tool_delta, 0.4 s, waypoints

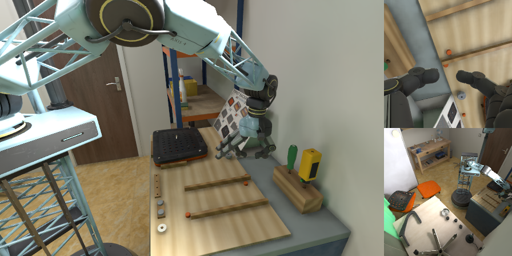R 206 433 630, -4 100 1, -99 -4 14, 28, tips 0 -27 158, 30 125 157, 0 24 160, -30 124 157. Base. Camera 588, -2 43 90, 100 5 0

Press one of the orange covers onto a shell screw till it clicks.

R497507573500500493499t500501500i500500500m500500500r500500500 B500500500
